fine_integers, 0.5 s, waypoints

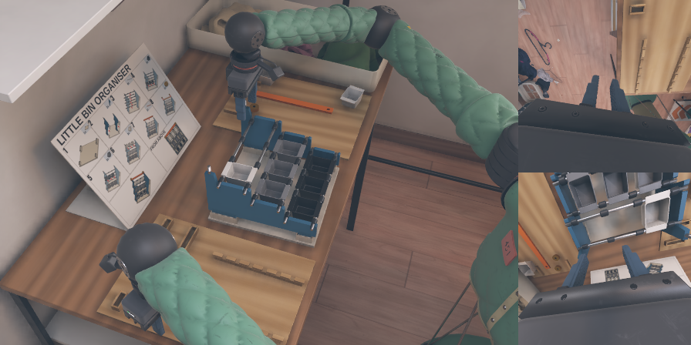R 696 -437 238, 0 1 -100, 37 93 1, 62. L 841 133 227, 0 1 -100, -62 -79 -1, 22. Camera 679 603 1105, -1 -69 -73, -100 2 0
69601,-43690,23766,-5864,-30845,-95,6187,84091,13286,22659,-29642,10222,-26,2167

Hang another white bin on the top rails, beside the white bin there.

66654,-63256,20115,-6727,-30642,-63,6787,84109,13281,22648,-29646,10240,-14,2167
